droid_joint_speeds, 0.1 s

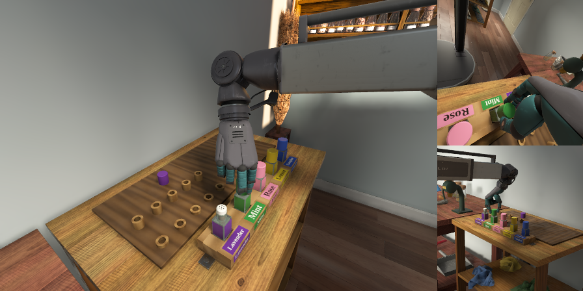R joints -5 84 174 24 -98 -118, 638 108 98, 7 -14 -99, -55 82 -15, 23, tips 15 26 122, 24 64 123, 6 64 123, -8 30 75, -17 31 66. Torso joints 684. Camera 498 428 367, 47 -75 -46, -85 -52 -2

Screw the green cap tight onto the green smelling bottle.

[0.09, -0.03, -0.163, 0.19, 1.01, 1.84, 0.92, 0.000, 0.000, 0.000, 0.000, 0.000, 0.000, 0.000, 0.000, 0.000, 0.000, 0.000, 0.000, -0.001, -0.006, -0.010, 0.000]
